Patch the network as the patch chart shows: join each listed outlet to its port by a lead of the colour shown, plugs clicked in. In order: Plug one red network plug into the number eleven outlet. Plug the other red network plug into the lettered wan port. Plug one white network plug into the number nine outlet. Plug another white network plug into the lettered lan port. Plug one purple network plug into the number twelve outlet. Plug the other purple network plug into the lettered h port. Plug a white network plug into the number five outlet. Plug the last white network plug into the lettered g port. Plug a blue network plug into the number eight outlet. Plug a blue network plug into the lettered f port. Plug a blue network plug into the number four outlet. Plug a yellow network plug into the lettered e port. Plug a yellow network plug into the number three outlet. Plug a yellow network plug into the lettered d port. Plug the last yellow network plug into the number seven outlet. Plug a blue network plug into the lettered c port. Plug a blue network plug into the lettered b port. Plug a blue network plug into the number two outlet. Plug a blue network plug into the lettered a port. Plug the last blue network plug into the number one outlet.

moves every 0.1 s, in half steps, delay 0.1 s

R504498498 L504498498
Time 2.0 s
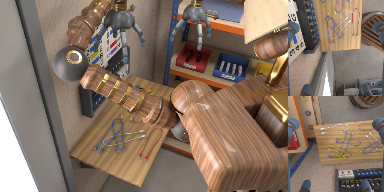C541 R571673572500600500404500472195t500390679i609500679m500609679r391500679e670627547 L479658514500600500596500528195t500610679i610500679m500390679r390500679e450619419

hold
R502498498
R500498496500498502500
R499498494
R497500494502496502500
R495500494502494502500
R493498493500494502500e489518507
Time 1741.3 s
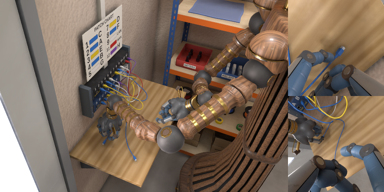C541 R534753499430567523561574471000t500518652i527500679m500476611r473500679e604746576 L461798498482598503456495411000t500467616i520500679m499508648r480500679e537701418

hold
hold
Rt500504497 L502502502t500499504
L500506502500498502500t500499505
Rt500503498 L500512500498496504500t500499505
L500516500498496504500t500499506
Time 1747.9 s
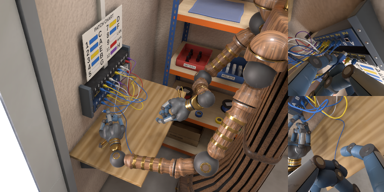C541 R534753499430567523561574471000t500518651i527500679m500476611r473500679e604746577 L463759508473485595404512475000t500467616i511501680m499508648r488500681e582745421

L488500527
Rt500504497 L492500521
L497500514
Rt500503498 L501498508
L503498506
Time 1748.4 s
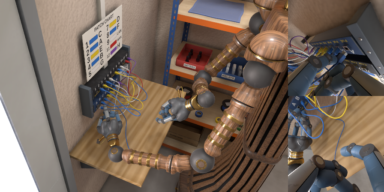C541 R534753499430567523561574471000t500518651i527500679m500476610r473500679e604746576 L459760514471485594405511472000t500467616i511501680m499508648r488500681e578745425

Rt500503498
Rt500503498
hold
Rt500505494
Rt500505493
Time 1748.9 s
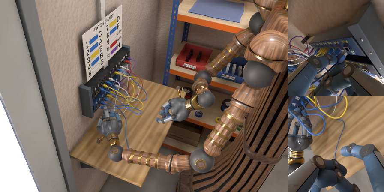C541 R534753499430567523561574471000t500517654i527500679m500476611r473500679e604746576 L459760515471485594405511472000t500467616i511501680m499508648r488500681e578745425

hold
hold
L502496502502502498500
L500496502504504496500
Rt500504497 L498496502505506493500
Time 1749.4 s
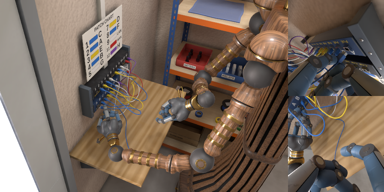C541 R534753499430567523561574471000t500518651i527500679m500476610r473500679e604746576 L459760515471485595405512473000t500467616i511501680m499508648r488500681e578745425

L496496502509508491500
Rt500503498 L496496504507508491500
Rt500503498 L498496504505506493500
Rt500503498
Rt500503498
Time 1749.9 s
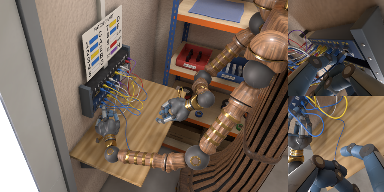C541 R534753499430568523561574471000t500517653i527500679m500476610r473500679e604746576 L457759515476481595404520480000t500467616i511501680m499508648r488500681e572742426

Rt500504497
Rt500505494
Rt500505493
Rt500505493 L502498502
hold
L502496502
L502496502
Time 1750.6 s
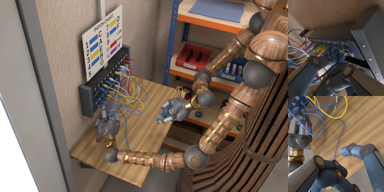C541 R534753499430568523561574471000t500518651i527500679m500476610r473500679e604746576 L457759515476480595404521480000t500467616i511501680m499508648r488500681e572742427

Rt500503497
L502498502
Rt500503498
hold
Rt500503498
Rt500503498
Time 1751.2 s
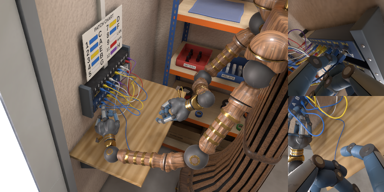C541 R534753499430567523561574471000t500517653i527500679m500475610r473500679e604746576 L457759515476480595404521480000t500467616i511501680m499508648r488500681e571742427

hold
Rt500505494 L502498500500504502500
Rt500505493 L500498500502506502500
L500496500502504502500
hold
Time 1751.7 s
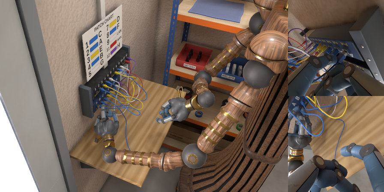C541 R534753499430567523561574471000t500518651i527500679m500476611r473500679e604746576 L456759515479479595404520483000t500467616i511501680m499508648r488500681e569741427

hold
hold
hold
Rt500504497 L502496502
Rt500503498 L500498502500504502500
L500498500500508504500
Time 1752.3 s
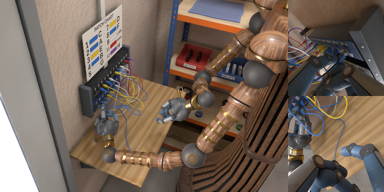C541 R534753499430567523561574471000t500518651i527500679m500476610r473500679e604746576 L456759515479479596403520483000t500467616i511501680m499508648r488500681e568740428

Rt500503498 L498498500500512504500
Rt500503498 L496498498500512504500
L498500498501512506500
Rt500505494 L498498498503510506500
Rt500505493 L498498500502506504500
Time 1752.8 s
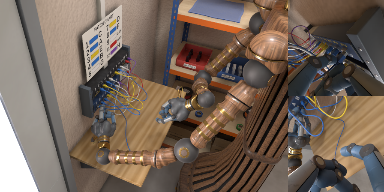C541 R534753499430567523561574471000t500517654i527500679m500476611r473500679e604746576 L456760514490478597401516493000t500467616i511500680m499508648r488499681e558735431

L498498500500504504500
hold
hold
hold
Rt500504497 L502496502500500500500
L504496502500498500500
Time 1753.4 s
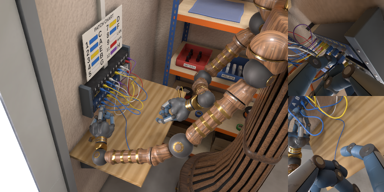C541 R534753499430567523561574471000t500518651i527500679m500476610r473500679e604746576 L455760514494476597401513497000t500467616i511499680m499508648r488498681e554732434

Rt500503498 L506496503500494498500
Rt500503498 L510496505497490494500
Rt500503498 L512494505497488492500
Rt500503498 L512494503497488494500
L510496503500488496500
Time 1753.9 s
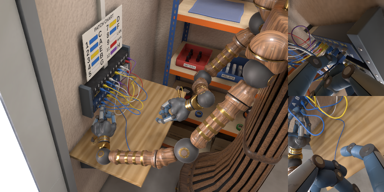C541 R534753499430568523561573471000t500517653i527500679m500475610r473500679e604746576 L456760515488478597402516492000t500467616i511500680m499508648r488500681e561736430

Rt500505494 L508498503500492498500
Rt500505493 L506498503
Rt500505493
hold
hold
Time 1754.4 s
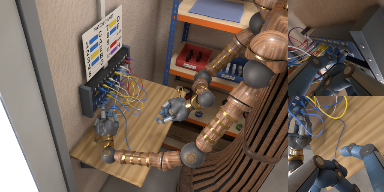C541 R534753499430568523561573471000t500518651i527500679m500476610r473500679e604746577 L457759515481479596403519485000t500467616i511501680m499508648r488500681e567740428

hold
Rt500504497
hold
Rt500503498
Rt500503498
Rt500503498 L502496502502500498500
Rt500503498
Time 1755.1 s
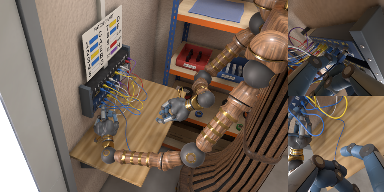C541 R534753499430567523561574471000t500517653i527500679m500475610r473500679e604746576 L457759515481479596403519485000t500467616i511501680m499508648r488500681e567740428

L502498504
Rt500505494
Rt500505493
L502496500
hold
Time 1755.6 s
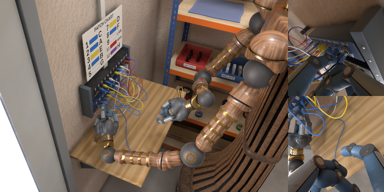C541 R534753499430567523561574471000t500518651i527500679m500476610r473500679e604746576 L457759515481478596403520485000t500467616i511501680m499508648r488500681e567740429

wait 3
Rt500503497
Rt500503498
hold
Rt500503498 L504498502502500498500
Rt500503499 L502496504504502498500
Rt500504498 L502496504
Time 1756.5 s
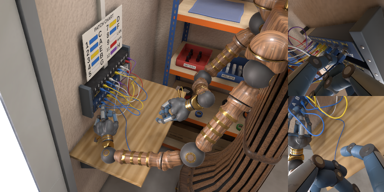C541 R534753499430567523561574471000t500517653i527500679m500475610r473500679e604746576 L456759515481478596403521485000t500467616i511500680m499508648r488500681e567740429

Rt500505494
hold
L502498502500502502500
Rt500504495 L500500500500506504500
L498500500500510504500
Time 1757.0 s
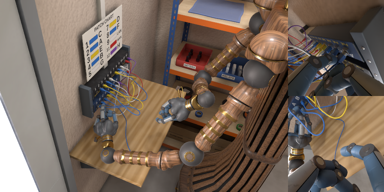C541 R534753499430567523561574471000t500518652i527500679m500476610r473500679e604746576 L456759515482476595403521487000t500467616i511500680m499508648r488500681e566739430

L496498498502510504500
Rt500503497 L498498498503510506500
L498498500501510506500
Rt500503498 L498498500500508504500
hold
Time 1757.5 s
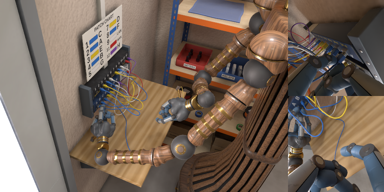C541 R534753499430567523561574471000t500518652i527500679m500476610r473500679e604746576 L455760515492474596401517496000t500467616i511499680m499508648r488499681e555733434

Rt500503498 L502498502500502502500
Rt500503498
L502496502
Rt500505494
Rt500505493
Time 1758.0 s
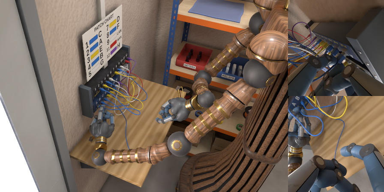C541 R534753499430567523561574471000t500517654i527500679m500476611r473500679e604746576 L455760515495474596401515499000t500467616i511499680m499508648r488498681e552731436

hold
Rt500504495 L500496502
L498496502
L496496502
L494496505500498500500
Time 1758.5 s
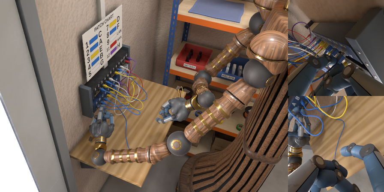C541 R534753499430567523561574471000t500518651i527500679m500476610r473500679e604746576 L455760515495474596401515499000t500467616i511498680m499508648r488498681e552731437

Rt500503497 L494496505500496500500
Rt500503498 L496498502500492500500t500499504i496506496r503506497
L496498502500490500500t500499505i496510496r503510497
Rt500503498 L496496502500492500500t500499506i495512496r503512497
Rt500503498 L496496502i492512495r508512495
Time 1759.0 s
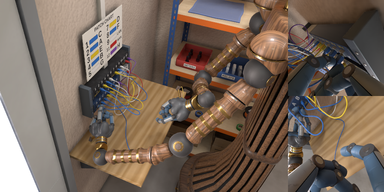C541 R534753499430567523561574471000t500517653i527500679m500475610r473500679e604746576 L454759515491474596401515495000t500467616i510497678m499508648r487497680e554732436

Li489512494r512512493
Rt500505494 Lt500499503i487512493r516511490
hold
hold
Lt500499504i497500499r510497496
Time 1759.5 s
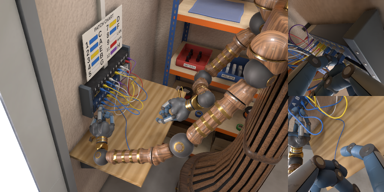C541 R534753499430567523561574471000t500518651i527500679m500476610r473500679e604746577 L454760515490474596401515494000t500467616i509500678m499508648r487502680e554733436

Li495500498r514495493
Lt500499505i493501497r514495492
Rt500504497 L498498504500494498500t500499506i490505495r516498490
Rt500503497 L500496502500490498500i487510493r516503491
Rt500503498 L502496502500488500500i484512490r516509490
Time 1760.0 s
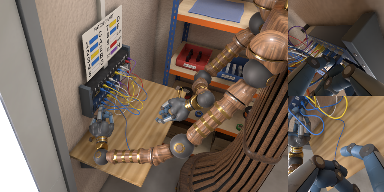C541 R534753499430568523561573471000t500518652i527500679m500476610r473500679e604746577 L453760515488474596402516492000t500467616i511495679m499508648r489495679e555734435

Rt500503498 L500496502500488502500
Rt500503498 L496496502500490500500
L494496501
Rt500505494 Lt500499503i495506497r507504496
Rt500505493 Lt500499504i492509496r511506494
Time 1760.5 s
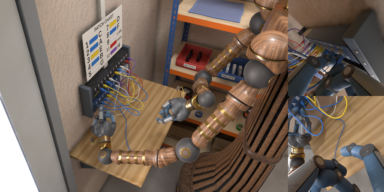C541 R534753499430567523561574471000t500517654i527500679m500476611r473500679e604746576 L453760515482474595402516485000t500467616i510497679m499508648r488498679e561738433

Lt500499505i490512494r515508491
Lt500499506i487512493r516511491
Li484512490r516509490
Lr516510490
Rt500504497 Lt500499504i484511490
Lt500499503i484511490
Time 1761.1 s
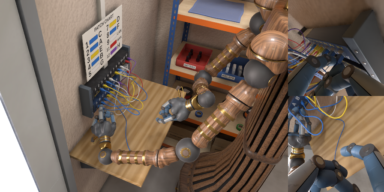C541 R534753499430567523561574471000t500518651i527500679m500476610r473500679e604746577 L453760515482474595402516485000t500467617i510498678m499508648r488499679e561738433

Rt500503498
Rt500503498 Lt500499504
Rt500503498
Rt500503498
hold
Rt500505494
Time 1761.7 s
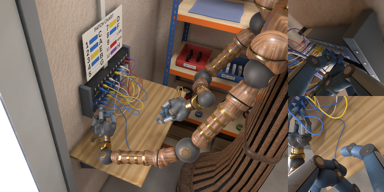C541 R534753499430567523561574471000t500517654i527500679m500476610r473500679e604746577 L453760515482474595402516486000t500467616i510498678m499508648r488499679e561738433

Rt500505493
hold
Rt500504495
hold
L492496503
L488496503
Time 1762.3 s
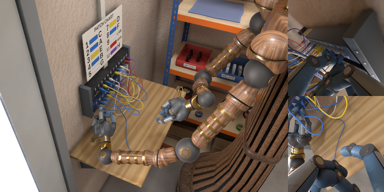C541 R534753499430567523561574471000t500518651i527500679m500476610r473500679e604746577 L453760515482474595402516486000t500467616i510498678m499508648r488499679e561738433

Rt500503497 L486496503
Rt500503498 L486496503
L484496503
Rt500503498 L484496503
Rt500503499 L484494503
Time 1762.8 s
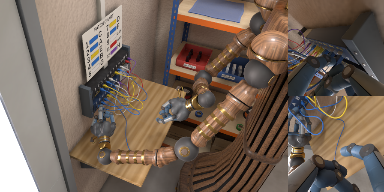C541 R534753499430567523561574471000t500517653i527500679m500475610r473500679e604746577 L453760515482474595402515486000t500467616i510496678m499508648r488497679e560737434

Rt500504498
Rt500505494
hold
hold
Rt500504495 L490494503
L494494501
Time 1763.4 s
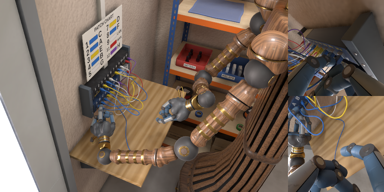C541 R534753499430567523561574471000t500518651i527500679m500476610r473500679e604746577 L453760515482474595402515486000t500467616i510495678m499508648r488496679e559737434

L500494500
Rt500503497 L504496500
L506496499
Rt500503498 L506496499
hold
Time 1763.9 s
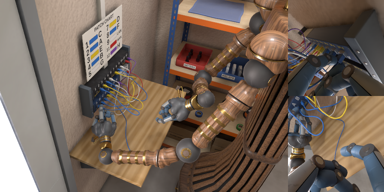C541 R534753499430567523561574471000t500518651i527500679m500476610r473500679e604746577 L454760515482474595402515485000t500467616i510500678m499508648r488501679e563738433

Rt500503498 L500498498
hold
Rt500505495
Rt500505494 Lt500499505i505499500r502502497
Lt500499506i508500501r492500501
hold
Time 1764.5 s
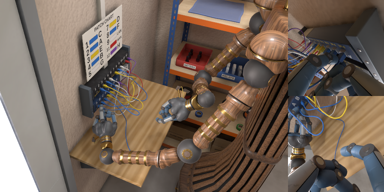C541 R534753499430567523561574471000t500518652i527500679m500476610r473500679e604746576 L455760515481474595402516485000t500467616i511503678m499508648r488504679e564739432

Lt500499504i508501501r492501501
Lt500499503i507500500r496500500
Rt500503497 Li503498499r499498499
Rt500503498 Lt500499504i500497500r501497500
Lr501497500
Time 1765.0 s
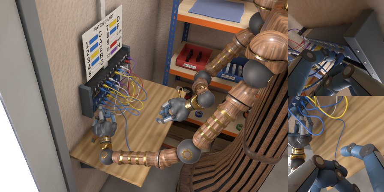C541 R534753499430567523561574471000t500518652i527500679m500476610r473500679e604746576 L454760515481474595402516484000t500467616i521503679m499508648r480503679e564739432

Rt500503498 Lt500499506
Rt500503498
hold
Rt500505494
Rt500505493 Lt500499503
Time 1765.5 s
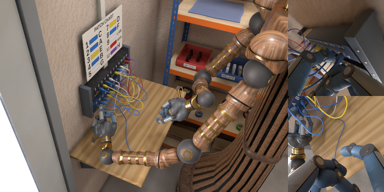C541 R534753499430568523561574471000t500517654i527500679m500476610r473500679e604746576 L454760515481474595402516484000t500467617i520501679m499508649r480501679e564739432

Rt500505493
L506496495
L507496489t500499504
L510498477
Rt500504497 L513498465t500499505
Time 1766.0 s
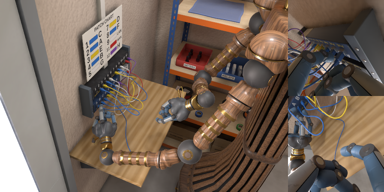C541 R534753499430568523561574471000t500518651i527500679m500476610r473500679e604746576 L454760514481474595402516484000t500467616i520501679m499508648r480501679e564739431

L512496449t500499506
Rt500503498 L510496435
L512496431498500500500
Rt500503498 L514496430494500499500t500499503
Rt500503498 L519494438488500497500e522488450
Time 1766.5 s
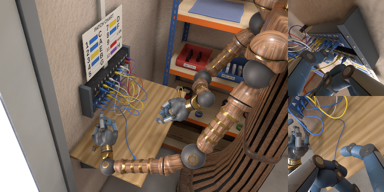C541 R534753499430567523561574471000t500518652i527500679m500476610r473500679e604746576 L457760500480474595403516484000t500467617i520501679m499508649r480501679e568739425

L523494448481500494500
Rt500505494 L531492459475498492500t500499504
Rt500505493 L535490469469498491500
L540488474465498489500t500499505
L540490474465496487500t500499506
